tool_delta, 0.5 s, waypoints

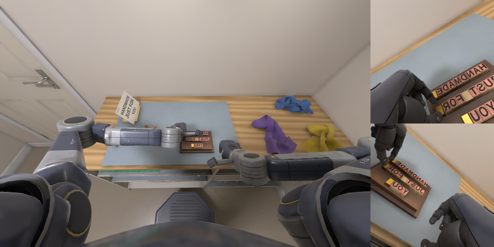R 169 553 211, 0 100 0, -1 0 100, 17, tips 15 24 124, 15 69 125, 7 44 75, -10 40 66, -21 39 60. L -2 587 328, 17 99 0, 0 0 -100, 6, tips 15 -32 124, 16 -62 125, 7 -44 74, -10 -40 66, -22 -39 60. Base. Head 0 54. Camera 663, 0 82 58, 100 0 0

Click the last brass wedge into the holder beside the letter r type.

R467509474500500500525t500484500i500516500m500499500r500500500l500500500 L478530427500500500535t500524500i499476500m500500500r500500500l500500500 B500500500 E500500
